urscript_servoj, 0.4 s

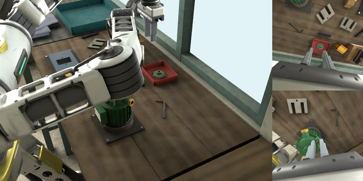R joints 103 -8 -96 81 -76 85 6, 368 123 160, 0 0 -100, 99 -15 0, 15. L joints 123 53 -119 88 109 -89 49, 476 322 216, 0 0 -100, -32 95 0, 34. Torso joints 373. Base. Camera 326 -605 679, 8 79 -60, 99 -12 -3
servoj([1.7933, -0.1362, -1.6687, 1.4109, -1.3328, 1.4859, 0.1073]) # right
rq_move(221) # right
servoj([2.1474, 0.9297, -2.0781, 1.5429, 1.9033, -1.5521, 0.8538]) # left
rq_move(177) # left
set_torso([0.373])
set_base([0.000, 0.000, 0.0000])

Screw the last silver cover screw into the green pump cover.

servoj([1.7442, -0.1304, -1.6157, 1.4151, -1.3936, 1.5327, -0.8354]) # right
